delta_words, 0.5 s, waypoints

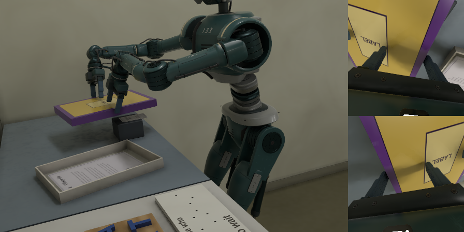R -391 412 1779, 0 92 -38, 54 -33 -78, 87. L -292 411 1607, -35 92 18, 42 33 -84, 87. Base. Camera 1385, -3 29 96, 100 9 0

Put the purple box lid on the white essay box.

R right 3 up 1 near 15 tipnear 1 ccw 1 close 1 L up 2 near 5 tipaway 1 tipleft 1 close 1 B500500500
